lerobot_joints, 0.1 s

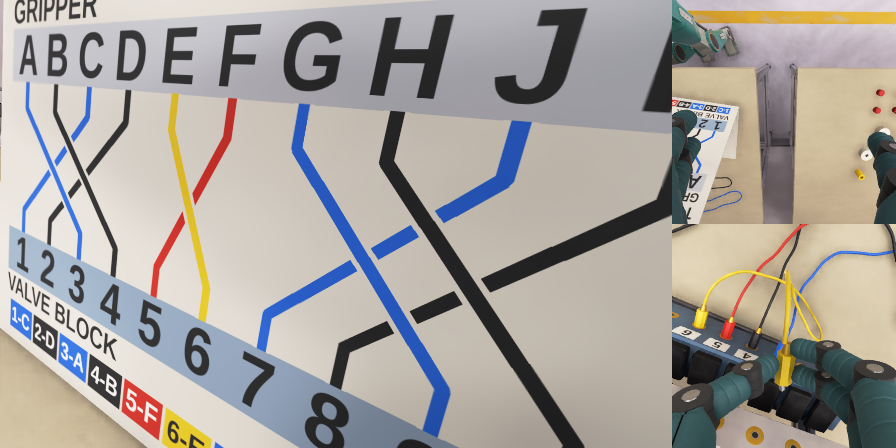R joints 105 94 -95 109 102 -81 -67, 417 -398 174, 4 -6 -100, -19 98 -6, 8, tips 0 -12 144, 12 13 146, -12 12 146. L joints 79 117 -37 108 122 -116 -82, 266 449 370, -1 1 -100, 30 95 1, 126, tips 0 75 145, 12 -74 147, -12 -74 147. Torso joints 481. Base. Head 0 36. Camera 196 0 202, 81 0 -58, 0 -100 0
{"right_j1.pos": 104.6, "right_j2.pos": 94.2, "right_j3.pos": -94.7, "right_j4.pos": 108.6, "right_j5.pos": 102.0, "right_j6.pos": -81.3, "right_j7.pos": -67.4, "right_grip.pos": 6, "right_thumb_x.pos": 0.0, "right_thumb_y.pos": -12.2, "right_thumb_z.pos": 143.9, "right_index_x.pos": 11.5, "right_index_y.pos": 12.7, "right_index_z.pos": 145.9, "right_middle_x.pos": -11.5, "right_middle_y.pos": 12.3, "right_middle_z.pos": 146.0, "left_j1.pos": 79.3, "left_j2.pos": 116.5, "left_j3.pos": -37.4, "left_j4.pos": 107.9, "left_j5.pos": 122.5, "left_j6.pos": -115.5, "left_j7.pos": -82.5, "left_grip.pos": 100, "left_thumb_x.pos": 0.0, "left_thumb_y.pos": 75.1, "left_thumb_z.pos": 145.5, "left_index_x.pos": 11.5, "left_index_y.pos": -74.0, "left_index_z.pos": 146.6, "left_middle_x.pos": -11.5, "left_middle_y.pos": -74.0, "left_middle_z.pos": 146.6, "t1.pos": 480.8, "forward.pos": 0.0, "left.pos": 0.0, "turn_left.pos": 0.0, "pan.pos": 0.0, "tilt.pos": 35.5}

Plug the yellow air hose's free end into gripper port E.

{"right_j1.pos": 106.6, "right_j2.pos": 97.5, "right_j3.pos": -98.1, "right_j4.pos": 103.7, "right_j5.pos": 102.0, "right_j6.pos": -83.4, "right_j7.pos": -62.9, "right_grip.pos": 0, "right_thumb_x.pos": 0.0, "right_thumb_y.pos": -2.4, "right_thumb_z.pos": 139.3, "right_index_x.pos": 11.5, "right_index_y.pos": 4.2, "right_index_z.pos": 142.2, "right_middle_x.pos": -11.5, "right_middle_y.pos": 2.9, "right_middle_z.pos": 142.4, "left_j1.pos": 79.1, "left_j2.pos": 116.2, "left_j3.pos": -37.6, "left_j4.pos": 107.9, "left_j5.pos": 122.3, "left_j6.pos": -115.5, "left_j7.pos": -82.5, "left_grip.pos": 100, "left_thumb_x.pos": 0.0, "left_thumb_y.pos": 75.1, "left_thumb_z.pos": 145.4, "left_index_x.pos": 11.5, "left_index_y.pos": -74.0, "left_index_z.pos": 146.6, "left_middle_x.pos": -11.5, "left_middle_y.pos": -74.0, "left_middle_z.pos": 146.5, "t1.pos": 481.6, "forward.pos": -0.1, "left.pos": -0.1, "turn_left.pos": 0.0, "pan.pos": 0.0, "tilt.pos": 35.5}
